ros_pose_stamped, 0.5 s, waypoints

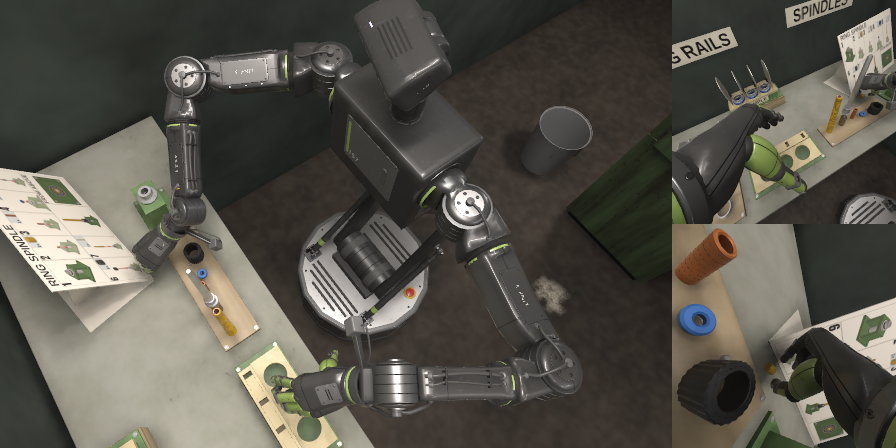R 597 -217 836, 20 -45 -87, 92 40 0, 17, tips 15 24 125, 15 70 126, 6 43 74, -10 40 66, -22 39 60. L 457 267 1090, -8 -43 -90, -98 18 0, 96, tips 15 12 123, 21 -106 124, 4 -106 125, -13 -107 122, -28 -104 102. Base. Camera 513 366 2005, -28 -30 -91, -80 60 5
right_pose: {position: {x: 0.5965, y: -0.2171, z: 0.8361}, orientation: {x: 0.531, y: 0.809, z: -0.138, w: 0.213}}
right_gripper: {position: 0.0171}
right_thumb: {thumb_x: 0.0150, thumb_y: 0.0244, thumb_z: 0.1245}
right_index: {index_x: 0.0151, index_y: 0.0695, index_z: 0.1257}
right_middle: {middle_x: 0.0061, middle_y: 0.0434, middle_z: 0.0739}
right_ring: {ring_x: -0.0096, ring_y: 0.0403, ring_z: 0.0660}
right_little: {little_x: -0.0216, little_y: 0.0387, little_z: 0.0597}
left_pose: {position: {x: 0.4572, y: 0.2675, z: 1.0900}, orientation: {x: 0.622, y: -0.750, z: 0.143, w: 0.173}}
left_gripper: {position: 0.0960}
left_thumb: {thumb_x: 0.0151, thumb_y: 0.0120, thumb_z: 0.1231}
left_index: {index_x: 0.0211, index_y: -0.1057, index_z: 0.1242}
left_middle: {middle_x: 0.0040, middle_y: -0.1062, middle_z: 0.1253}
left_ring: {ring_x: -0.0125, ring_y: -0.1069, ring_z: 0.1215}
left_little: {little_x: -0.0281, little_y: -0.1044, little_z: 0.1022}
base: {forward: 0.0000, left: 0.0000, turn_left: 0.000}

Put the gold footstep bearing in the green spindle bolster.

right_pose: {position: {x: 0.5989, y: -0.2152, z: 0.8144}, orientation: {x: 0.529, y: 0.810, z: -0.138, w: 0.213}}
right_gripper: {position: 0.0167}
right_thumb: {thumb_x: 0.0149, thumb_y: 0.0245, thumb_z: 0.1245}
right_index: {index_x: 0.0149, index_y: 0.0689, index_z: 0.1256}
right_middle: {middle_x: 0.0060, middle_y: 0.0436, middle_z: 0.0742}
right_ring: {ring_x: -0.0096, ring_y: 0.0404, ring_z: 0.0661}
right_little: {little_x: -0.0214, little_y: 0.0386, little_z: 0.0597}
left_pose: {position: {x: 0.4573, y: 0.2675, z: 1.0897}, orientation: {x: 0.622, y: -0.750, z: 0.143, w: 0.173}}
